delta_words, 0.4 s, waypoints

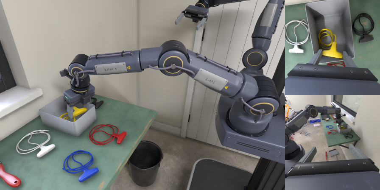R 230 192 1025, -59 47 -66, -78 -10 62, 110. L -262 472 655, -24 96 17, 61 1 79, 68. Camera 1402, 1 51 86, 100 -1 0

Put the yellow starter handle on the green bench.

R right 0 tipaway 0 L right 79 up 35 away 21 ccw 2 tipright 1 close 10
